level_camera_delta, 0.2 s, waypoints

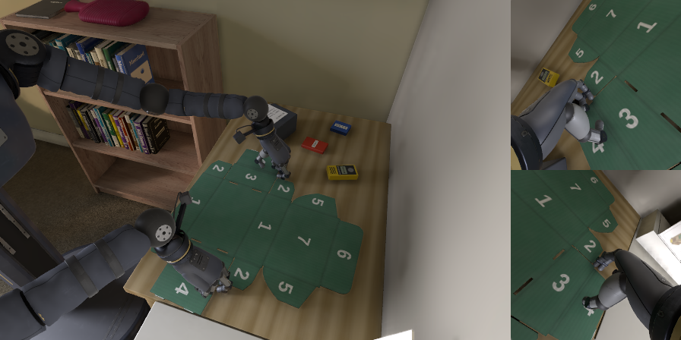R -124 702 335, -19 98 5, 95 20 -24, 68, tips 15 6 124, 23 89 125, 6 88 125, -10 40 66, -22 39 60. L 42 723 701, -16 98 12, -81 -20 54, 30, tips 16 -16 107, 16 -78 108, 6 -44 74, -10 -40 66, -22 -39 60. Base. Camera 1505, -1 71 70, 100 1 0

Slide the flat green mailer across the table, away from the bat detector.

R483501510500498501501t500500500i500500500m500500500r500500500l500501500 L476501511500498501499t500500500i500500500m500500500r500500500l500500500 B500500500
